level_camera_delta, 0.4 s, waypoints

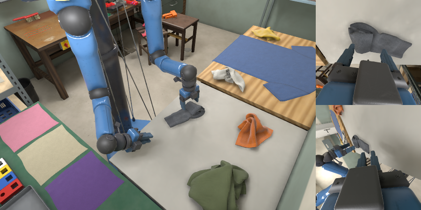R -69 786 547, 66 56 50, -44 83 -34, 17. L 150 814 790, 11 99 7, -84 13 -54, 80. Base. Camera 1047, -2 72 69, 100 3 0

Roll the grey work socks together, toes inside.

R500500500 L515496510481500530500 B500500500
